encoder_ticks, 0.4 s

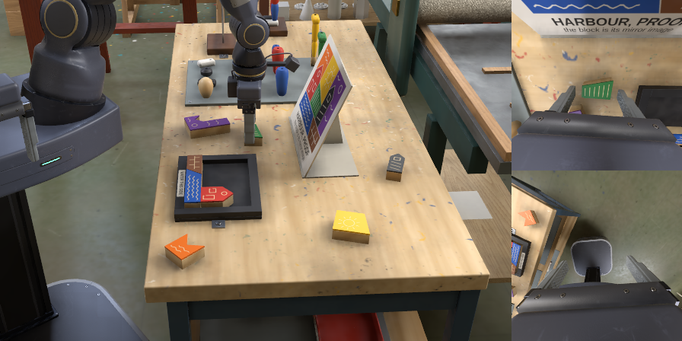R joints -27 20 1 112 -21 60 41, 367 -85 228, 0 0 -100, 0 -100 0, 110. L joints 32 26 -32 121 10 20 -17, 225 479 31, 0 0 -100, 78 -62 0, 79. Torso joints 539. Base. Camera 1234 -276 743, -67 51 -55, 61 79 0
1739,2271,2063,3320,1811,2733,2511,110,2411,2343,1681,3419,2162,2272,1855,79,539,0,0,2048

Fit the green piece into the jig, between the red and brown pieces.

1739,2272,2063,3320,1811,2733,2511,110,2411,2343,1680,3419,2162,2272,1855,46,539,0,0,2048
